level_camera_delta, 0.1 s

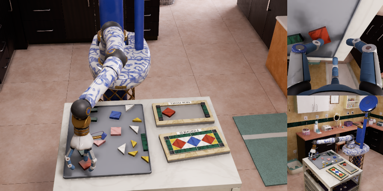R -232 1129 1007, -2 97 -23, -11 -23 -97, 67, tips 0 -42 147, 36 21 147, -36 21 147. Base. Camera 2001, 1 61 79, 100 -1 0

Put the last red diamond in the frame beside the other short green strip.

R500505500500500500501t500500500i500501500m500500500 B500500500
